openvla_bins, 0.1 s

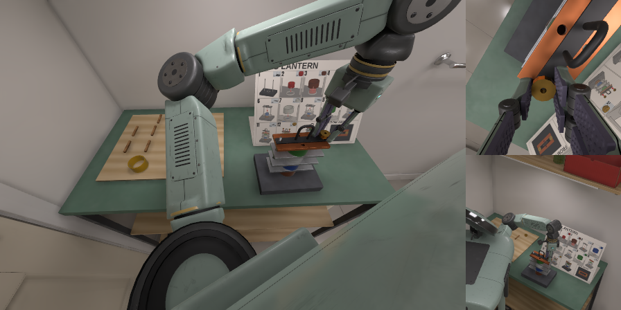R 241 -60 400, 0 61 79, -62 -62 48, 23. Base. Head -27 52. Camera 481, 0 -62 -79

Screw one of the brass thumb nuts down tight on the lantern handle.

128 128 128 128 114 110 82 128 128 128 128 128
